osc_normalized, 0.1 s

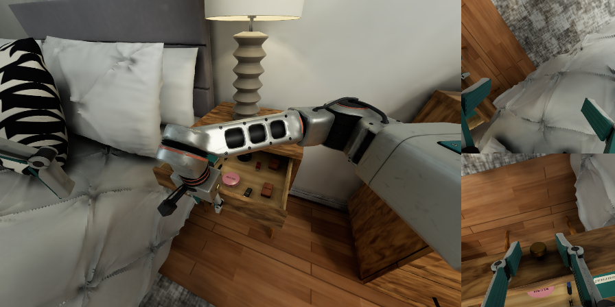R 649 -73 35, 21 -12 -97, 71 70 7, 60. L 582 208 269, 0 0 -100, 0 100 0, 144. Camera 365 -33 452, 72 -30 -62, -38 -92 0

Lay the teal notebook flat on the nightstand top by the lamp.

[-0.009, 0.004, 0.019, -0.001, 0.016, 0.008, 0.16, 0.000, 0.000, 0.000, 0.000, 0.000, 0.000, -1.00]
